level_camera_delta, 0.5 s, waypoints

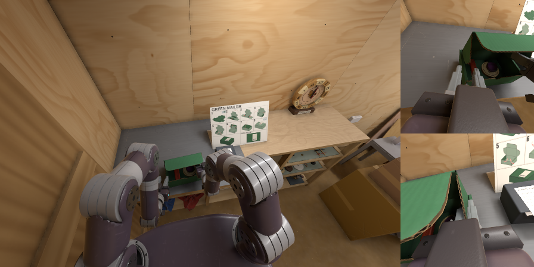R 4 786 490, -22 34 91, 97 2 23, 6. L -195 754 351, 1 42 91, 100 1 -1, 27. Base. Camera 1795, 0 75 67, 100 0 0

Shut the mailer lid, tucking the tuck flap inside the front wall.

R498500500500501500494 L480440510475577508532 B500500500
